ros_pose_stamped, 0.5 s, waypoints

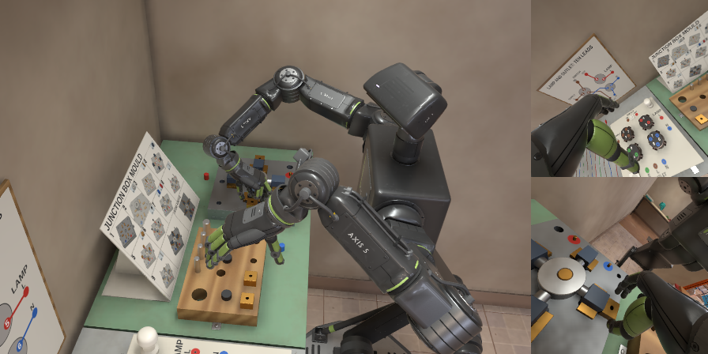R 405 -197 91, -1 1 -100, -100 -3 1, 47, tips 14 16 124, 24 77 125, 7 78 125, -10 40 66, -21 39 59. L 352 390 471, 0 0 -100, -100 0 0, 96, tips 15 12 123, 21 -106 124, 4 -106 125, -13 -107 122, -28 -104 102. Base. Camera 278 1019 1173, 6 -77 -63, -99 -10 3
right_pose: {position: {x: 0.4048, y: -0.1966, z: 0.0910}, orientation: {x: -0.716, y: 0.698, z: 0.005, w: 0.001}}
right_gripper: {position: 0.0467}
right_thumb: {thumb_x: 0.0144, thumb_y: 0.0158, thumb_z: 0.1241}
right_index: {index_x: 0.0240, index_y: 0.0773, index_z: 0.1247}
right_middle: {middle_x: 0.0068, middle_y: 0.0776, middle_z: 0.1248}
right_ring: {ring_x: -0.0097, ring_y: 0.0399, ring_z: 0.0661}
right_little: {little_x: -0.0211, little_y: 0.0394, little_z: 0.0594}
left_pose: {position: {x: 0.3523, y: 0.3903, z: 0.4706}, orientation: {x: 0.707, y: -0.707, z: 0.000, w: 0.002}}
left_gripper: {position: 0.0960}
left_thumb: {thumb_x: 0.0150, thumb_y: 0.0120, thumb_z: 0.1231}
left_index: {index_x: 0.0211, index_y: -0.1056, index_z: 0.1242}
left_middle: {middle_x: 0.0040, middle_y: -0.1062, middle_z: 0.1253}
left_ring: {ring_x: -0.0126, ring_y: -0.1069, ring_z: 0.1215}
left_little: {little_x: -0.0282, little_y: -0.1044, little_z: 0.1022}
base: {forward: 0.0000, left: 0.0000, turn_left: 0.000}

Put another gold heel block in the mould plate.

right_pose: {position: {x: 0.3985, y: -0.1291, z: 0.1148}, orientation: {x: -0.608, y: 0.794, z: 0.001, w: 0.002}}
right_gripper: {position: 0.0486}
right_thumb: {thumb_x: 0.0146, thumb_y: 0.0150, thumb_z: 0.1243}
right_index: {index_x: 0.0240, index_y: 0.0783, index_z: 0.1248}
right_middle: {middle_x: 0.0058, middle_y: 0.0786, middle_z: 0.1248}
right_ring: {ring_x: -0.0098, ring_y: 0.0401, ring_z: 0.0654}
right_little: {little_x: -0.0215, little_y: 0.0393, little_z: 0.0590}
left_pose: {position: {x: 0.3521, y: 0.3902, z: 0.4708}, orientation: {x: 0.707, y: -0.707, z: 0.000, w: 0.001}}
base: {forward: 0.0000, left: 0.0001, turn_left: 0.000}
